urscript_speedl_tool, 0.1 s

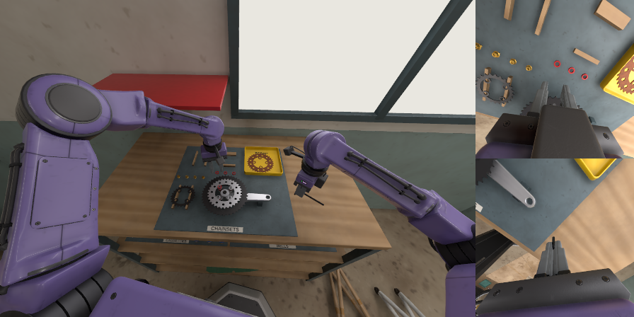R 218 475 301, 0 100 0, 64 0 77, 4. L -91 520 444, 1 100 -1, 98 0 21, 28. Base. Head 13 46. Camera 598, 0 72 70, 100 0 0

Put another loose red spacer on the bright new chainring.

speedl(in_tool([0.000, 0.000, 0.000, 0.00, 0.00, 0.00]), a=5) # right
rq_move(255) # right
speedl(in_tool([0.052, -0.011, 0.086, 0.00, 0.00, 0.51]), a=5) # left
rq_move(179) # left
set_base([0.000, 0.000, 0.00])
set_head([0.00, 0.00])
